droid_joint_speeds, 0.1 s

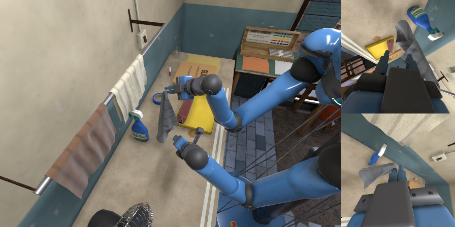R joints -31 40 116 -43 -105 -41, 625 -64 1311, 80 -29 -53, 26 -63 73, 6. L joints 1 16 123 42 -105 92, 536 77 1136, 39 -64 -66, 80 -13 59, 48. Torso joints 742. Base. Camera 456 525 1845, 18 -64 -75, -97 -25 -1

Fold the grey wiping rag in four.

[-0.09, 0.10, -0.25, -0.28, -0.01, 0.22, 1.00, -0.18, -0.01, 0.14, -0.39, -0.02, -0.38, 0.49, 0.000, 0.000, 0.000, 0.00]
